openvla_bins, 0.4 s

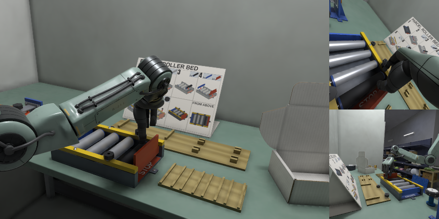R -73 82 837, -6 93 36, -12 -36 92, 22, tips 19 27 148, 20 82 150, 8 53 89, -13 48 80. Camera 1283, 6 -93 -35

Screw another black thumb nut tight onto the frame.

126 127 128 128 127 127 48 128 128 128 128 128 128 128 128 128 128 128 128
